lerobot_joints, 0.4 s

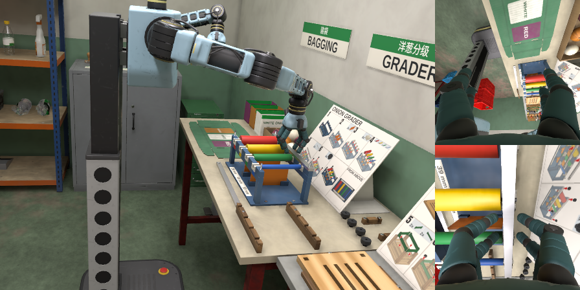R joints 79 17 -100 64 86 -74 47, 553 -88 140, 1 0 -100, 100 3 1, 30, tips 19 -22 131, 19 23 131, -19 24 131, -19 -23 131. L joints 138 101 -122 115 -67 104 12, 334 370 360, -8 -38 -92, 98 -21 0, 112, tips 19 66 131, 19 -66 131, -19 -66 131, -19 66 131. Torso joints 813. Base. Camera -22 -1324 620, 22 91 -35, 98 -20 10
{"right_j1.pos": 79.3, "right_j2.pos": 17.1, "right_j3.pos": -99.6, "right_j4.pos": 64.5, "right_j5.pos": 85.5, "right_j6.pos": -73.6, "right_j7.pos": 47.2, "right_grip.pos": 26, "right_thumb_x.pos": 18.9, "right_thumb_y.pos": -22.4, "right_thumb_z.pos": 131.2, "right_index_x.pos": 18.6, "right_index_y.pos": 23.4, "right_index_z.pos": 131.2, "right_middle_x.pos": -18.6, "right_middle_y.pos": 23.6, "right_middle_z.pos": 131.4, "right_ring_x.pos": -18.6, "right_ring_y.pos": -22.9, "right_ring_z.pos": 130.8, "left_j1.pos": 138.4, "left_j2.pos": 100.7, "left_j3.pos": -121.9, "left_j4.pos": 115.3, "left_j5.pos": -66.8, "left_j6.pos": 104.3, "left_j7.pos": 11.6, "left_grip.pos": 100, "left_thumb_x.pos": 18.6, "left_thumb_y.pos": 66.1, "left_thumb_z.pos": 131.0, "left_index_x.pos": 18.6, "left_index_y.pos": -66.1, "left_index_z.pos": 131.0, "left_middle_x.pos": -18.6, "left_middle_y.pos": -66.1, "left_middle_z.pos": 131.0, "left_ring_x.pos": -18.6, "left_ring_y.pos": 66.1, "left_ring_z.pos": 131.0, "t1.pos": 813.1, "forward.pos": 0.0, "left.pos": 0.0, "turn_left.pos": 0.0}

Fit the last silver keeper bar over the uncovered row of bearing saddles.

{"right_j1.pos": 84.2, "right_j2.pos": 24.8, "right_j3.pos": -99.7, "right_j4.pos": 81.5, "right_j5.pos": 85.8, "right_j6.pos": -76.7, "right_j7.pos": 56.3, "right_grip.pos": 26, "right_thumb_x.pos": 18.9, "right_thumb_y.pos": -22.6, "right_thumb_z.pos": 131.3, "right_index_x.pos": 18.6, "right_index_y.pos": 23.0, "right_index_z.pos": 131.1, "right_middle_x.pos": -18.6, "right_middle_y.pos": 24.2, "right_middle_z.pos": 131.4, "right_ring_x.pos": -18.6, "right_ring_y.pos": -23.5, "right_ring_z.pos": 130.8, "left_j1.pos": 138.5, "left_j2.pos": 100.7, "left_j3.pos": -121.8, "left_j4.pos": 115.4, "left_j5.pos": -66.8, "left_j6.pos": 104.3, "left_j7.pos": 11.6, "left_grip.pos": 100, "left_thumb_x.pos": 18.6, "left_thumb_y.pos": 66.1, "left_thumb_z.pos": 131.0, "left_index_x.pos": 18.6, "left_index_y.pos": -66.1, "left_index_z.pos": 131.0, "left_middle_x.pos": -18.6, "left_middle_y.pos": -66.1, "left_middle_z.pos": 131.0, "left_ring_x.pos": -18.6, "left_ring_y.pos": 66.1, "left_ring_z.pos": 131.0, "t1.pos": 812.8, "forward.pos": 0.0, "left.pos": 0.0, "turn_left.pos": 0.0}
